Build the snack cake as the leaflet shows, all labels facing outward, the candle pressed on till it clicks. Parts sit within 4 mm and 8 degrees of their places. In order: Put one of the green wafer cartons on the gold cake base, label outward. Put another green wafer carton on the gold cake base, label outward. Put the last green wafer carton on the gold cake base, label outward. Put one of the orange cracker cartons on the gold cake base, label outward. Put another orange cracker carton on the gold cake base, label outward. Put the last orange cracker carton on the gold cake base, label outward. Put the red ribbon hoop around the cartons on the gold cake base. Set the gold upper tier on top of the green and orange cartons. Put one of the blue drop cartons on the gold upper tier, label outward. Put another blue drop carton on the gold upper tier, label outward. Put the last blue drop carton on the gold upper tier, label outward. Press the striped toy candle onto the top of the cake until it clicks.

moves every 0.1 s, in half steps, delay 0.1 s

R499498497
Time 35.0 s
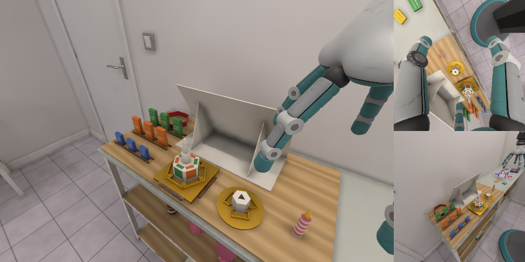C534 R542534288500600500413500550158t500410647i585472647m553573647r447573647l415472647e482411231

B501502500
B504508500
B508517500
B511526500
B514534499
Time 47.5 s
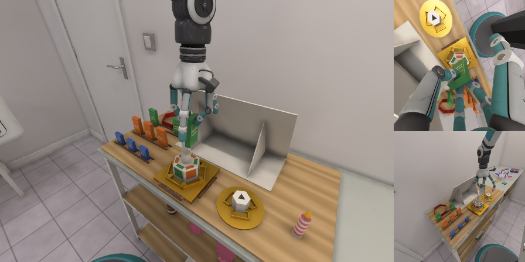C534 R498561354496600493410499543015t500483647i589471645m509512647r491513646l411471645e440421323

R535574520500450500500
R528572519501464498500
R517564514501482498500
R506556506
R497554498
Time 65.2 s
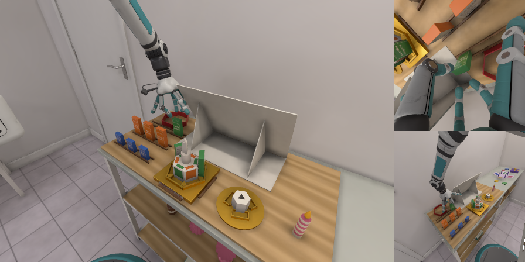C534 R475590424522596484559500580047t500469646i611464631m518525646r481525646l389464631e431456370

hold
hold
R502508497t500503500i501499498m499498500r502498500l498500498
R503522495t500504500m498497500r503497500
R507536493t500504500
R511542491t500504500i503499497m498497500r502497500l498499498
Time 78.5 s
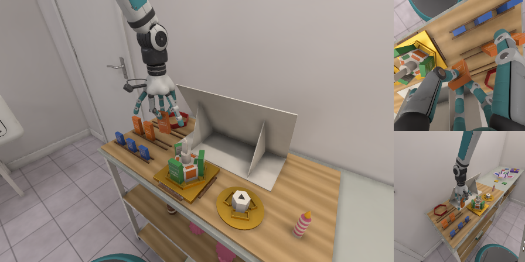C534 R468574392498600501539500592016t500485647i595469642m509514647r491514646l403468641e434430347

R544424426501460503500i495502503l505502503
R548434419499460504500
R552444414499460504500
R555458409499460502500m497490495r501495498l502500500
R559476407499458502500
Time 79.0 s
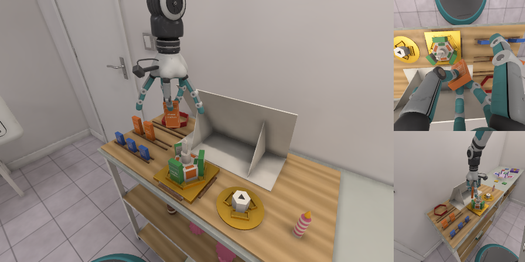C534 R482556371495600501501499600017t500485647i590471645m509514647r491514646l408470644e432419328

R558504409498458503500i499500500l502501501
R556534415498460503500
R546560430499464502500
R531578449499470502500
R517576470498482499500
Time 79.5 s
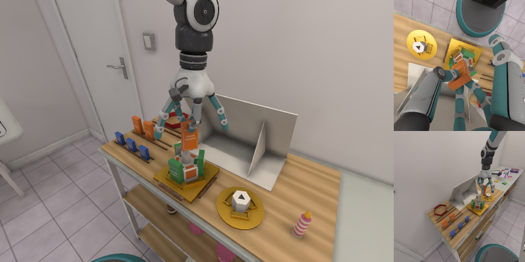C534 R495562350492600499467499595017t500485647i589471645m509514647r491514646l410471645e442421321

R506568487498492499500m498489495r500495498
R498562496
R496560499
R494558501
R492554502
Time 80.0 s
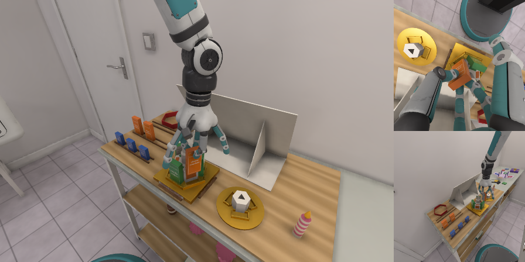C534 R498583346491600497459499591017t500485647i589471645m510513647r491514646l411471645e454432325

R494542501
R497526501
R498510499
hold
hold
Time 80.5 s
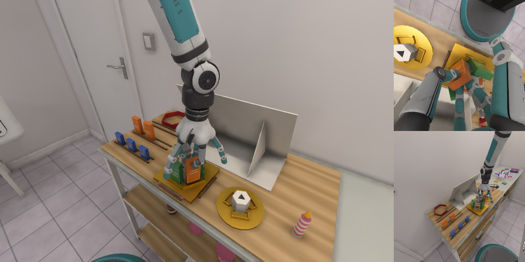C534 R497591347492600497459500591017t500485647i589471645m510513647r491514646l411471645e459439328

hold
hold
Rm497489494r499495499
R496498499
hold
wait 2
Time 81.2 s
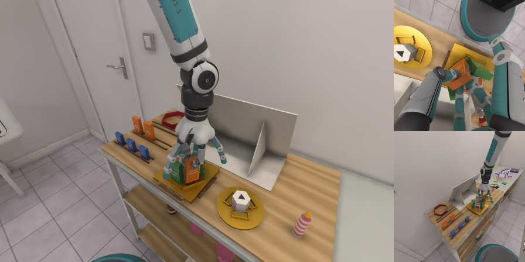C534 R497591347492600497459500591016t500485647i589471645m509513647r490514646l411471645e459439328

R499502502500502500500
R497504505499504502500
R496504507498504503500
R495506504498504503500
R499506502
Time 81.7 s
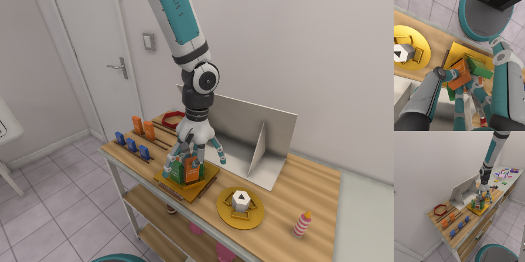C534 R496592348490599496461500592016t500485647i589471645m509513647r490514646l411471645e459440329

R503504502
R505504503
R503506502
R498508499501500496500
R492508497501500491500
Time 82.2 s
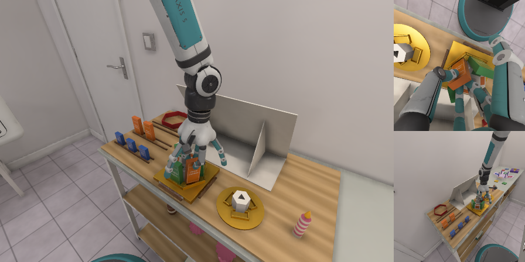C534 R497595349490599496462500593016t500485647i589471645m509513647r490514646l411471645e461442330

R488508497500500488500m499489495r498496499
R488508497502500487500
R489504498
hold
hold
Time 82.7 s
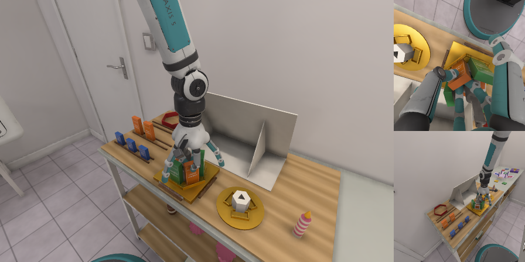C534 R495597349499600496462503593016t500485647i589471645m509513647r490514646l411471645e459441331

R498494499t500507496m498492496r499497499
R498492499t500503499m500497499r500499500
R498492499t500499500m500501500r500501500
Rm501501500r499501500
hold
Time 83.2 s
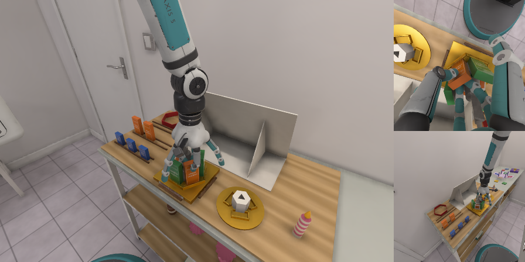C534 R495596349498600496462503593019t500483648i589471645m510514647r490515646l411471645e459440331

Rt500500499m501500500r499501500
Rt500497500m502502500r498502500
R499496497t500492499i508497496m505505499r496505500l492497496
R499486497t500490499i513496493m506508499r494508500l487496492
R498472499t500490499i513496492m506509500r493510500l484495489
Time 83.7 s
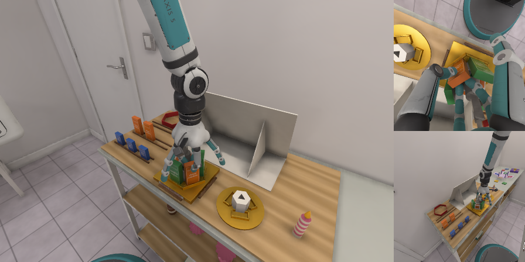C534 R495595348498600496462503593029t500477647i593470643m513517646r487518646l406470643e459440331

R498448499i513496491r495507500l486495489
R497424501i511496492r498503500l490496492
R493404503500504500500i508497494l494498495
R487392508500512500500i505498496l496499497
R478392519500522500500
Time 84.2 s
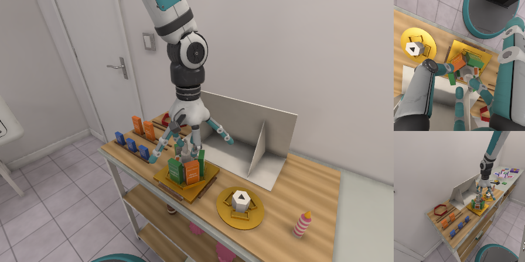C534 R494576349499600497465503594046t500469646i611464631m518525647r482526646l389464631e450429326

R465400532500530500500
R453424553500534500500i501500499
R443452572502534501500
R438482586502534501500
R440508592502534501500
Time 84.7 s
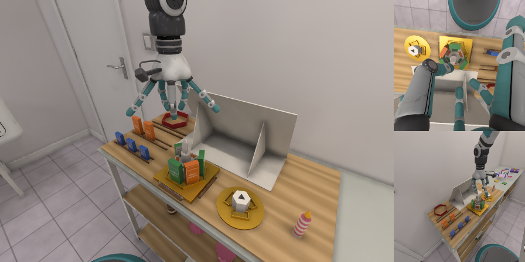C534 R482555364499600498494502600046t500469646i611464631m518525647r482526646l387464629e431416323

R442526591503534499500
R445536591503536499500
R446544586503536499500
R447550585503534499500
R446554582503534499500
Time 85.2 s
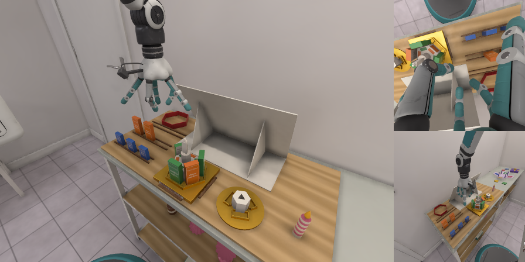C534 R467564389499600499527501596046t500469646i611464631m518525647r482526646l387464629e428421337

R445558576503536499500
R444564571503534499500
R444568564503532499500
R449564552503524499500
R455554540502514501500
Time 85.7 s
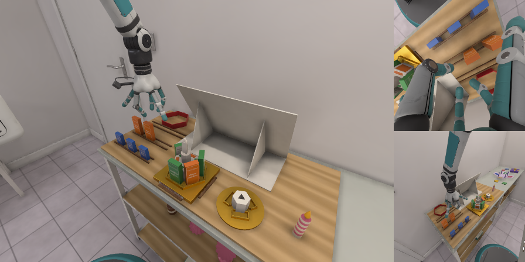C534 R451582409500600499556500583046t500469646i611464631m518525647r482526646l387464629e426434356

R469538525
R484524513
R492510504
hold
hold
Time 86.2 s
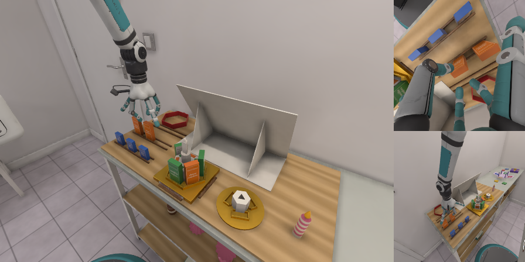C534 R445590415500600500559500581046t500469646i611464631m518525647r482526646l387464629e424441364

R502498497
hold
hold
R502498497
R503498495
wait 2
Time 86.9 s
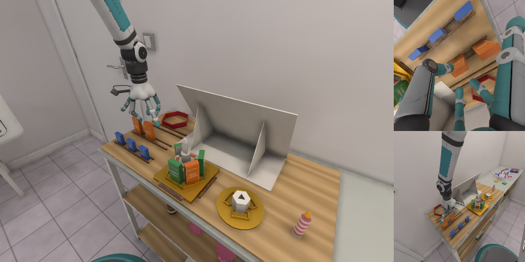C534 R445590415499600500559500581046t500469646i611464631m518525647r482526646l387464629e424441364

R501498498
hold
R501504498t500502501m498497500r501498501
R501514498t500504501m497496500r502497501
R499526497t500505500m497496500r502496500
R499540497t500506500m497496500r503495500
R501542498t500506500m497496500r503495500
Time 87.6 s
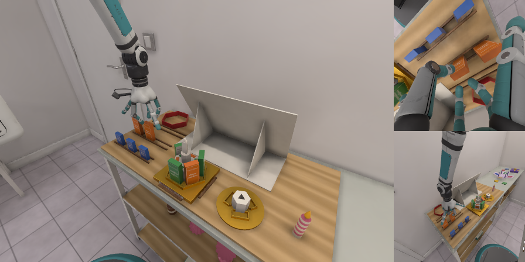C534 R445594415499600500559500581038t500474647i611464631m515521647r483523647l387464629e425444365

R501532498t500505500m497496500r503496500
R499518497t500506500m497496500r504495500
Rt500506500m497495500r504495500
Rt500506500m497495500r504495500
R502498497t500506500m497495500r504495500
